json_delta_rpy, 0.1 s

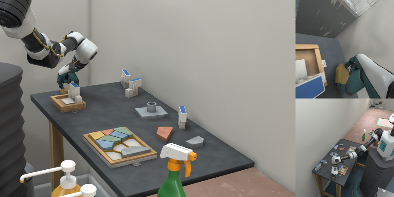R 605 -46 21, 21 -1 -98, 5 100 0, 32, tips 15 14 124, 16 78 125, 7 44 70, -10 40 63, -21 39 57. Camera -1172 -1013 764, 88 30 -36, 34 -94 4

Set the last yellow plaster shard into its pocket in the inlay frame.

{"arm": {"position": {"x": -0.4, "y": 0.2, "z": 7.1}, "grip": 0.18, "little": {"little_x": -0.4, "little_y": 0.1, "little_z": -0.9}}}
